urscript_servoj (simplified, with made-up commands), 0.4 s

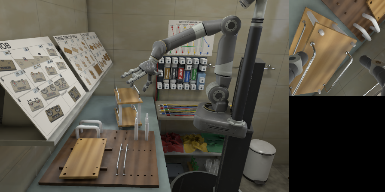R joints -13 -7 -4 123 7 44 -77, 533 128 292, 42 27 -87, 37 82 44, 98, tips 0 -67 176, 30 119 162, 0 54 178, -30 124 157. Torso joints 694. Camera 68 1226 647, 34 -88 -33, -93 -37 3
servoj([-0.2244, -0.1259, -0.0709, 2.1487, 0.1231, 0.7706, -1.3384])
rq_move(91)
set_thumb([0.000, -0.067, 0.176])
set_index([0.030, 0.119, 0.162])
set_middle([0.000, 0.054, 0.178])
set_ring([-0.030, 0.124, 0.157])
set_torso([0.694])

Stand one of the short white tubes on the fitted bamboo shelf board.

servoj([-0.2832, -0.1509, 0.0156, 2.1567, -0.0124, 0.7704, -1.3793])
rq_move(144)
set_thumb([0.000, -0.053, 0.176])
set_index([0.030, 0.124, 0.157])
set_middle([0.000, 0.035, 0.178])
